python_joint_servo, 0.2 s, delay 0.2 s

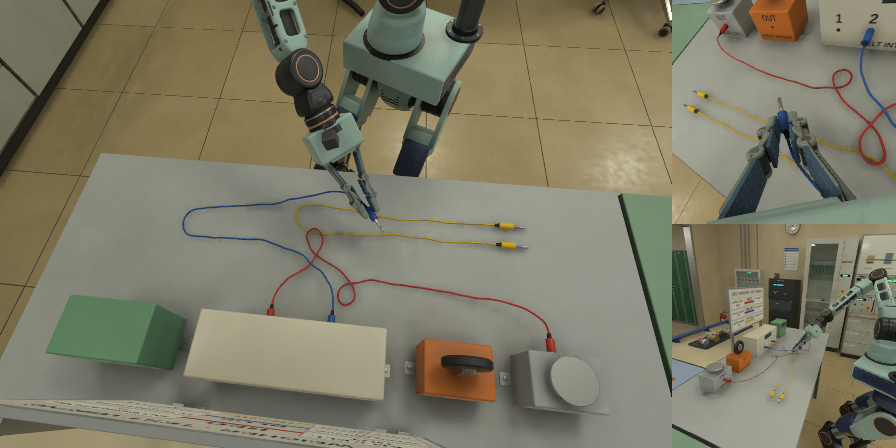R joints 60 50 66 133 1 10 109, 440 166 108, 24 67 -70, 89 -44 -12, 13. Torso joints 331. Camera 769 321 754, -36 -26 -90, -54 84 -3
arm.servo_j([1.048, 0.871, 1.158, 2.329, 0.020, 0.177, 1.906])
arm.gripper.move(0.013)
torso.move(0.331)

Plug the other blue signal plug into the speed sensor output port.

arm.servo_j([0.701, 0.833, 1.119, 2.416, 0.242, -0.328, 2.130])
arm.gripper.move(0.000)
torso.move(0.332)
